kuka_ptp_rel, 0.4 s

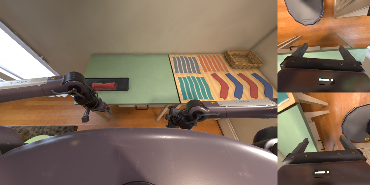R joints 77 65 -126 138 -43 -55 62, 287 -201 884, 34 0 -94, -93 16 -34, 110. L joints 91 66 -115 132 -72 -16 144, 309 237 932, 0 0 -100, 17 99 0, 110. Torso joints 812. Base. Head 0 60. Camera 121 0 1506, 49 0 -87, 0 -100 0

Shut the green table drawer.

END
